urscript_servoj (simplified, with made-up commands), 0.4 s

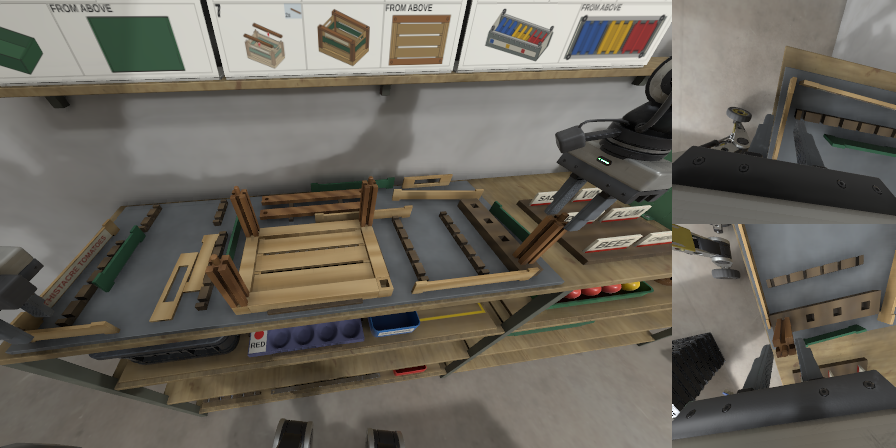R joints 103 67 -94 96 -84 97 -73, 441 -367 162, 0 0 -100, 98 21 0, 32. L joints 109 116 -108 129 -107 99 114, 221 486 75, -4 19 -98, 98 19 0, 29. Torso joints 409. Base. Camera 121 7 426, 71 6 -70, 8 -100 0
right: servoj([1.7915, 1.1699, -1.6324, 1.6707, -1.4675, 1.7010, -1.2796])
right: rq_move(181)
left: servoj([1.9052, 2.0241, -1.8887, 2.2529, -1.8700, 1.7290, 1.9899])
left: rq_move(187)
set_torso([0.409])
set_base([0.000, 0.000, 0.0000])

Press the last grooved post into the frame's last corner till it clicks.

right: servoj([1.7925, 1.1688, -1.6318, 1.6686, -1.4667, 1.7027, -1.2805])
right: rq_move(255)
set_base([0.000, 0.000, -0.0003])
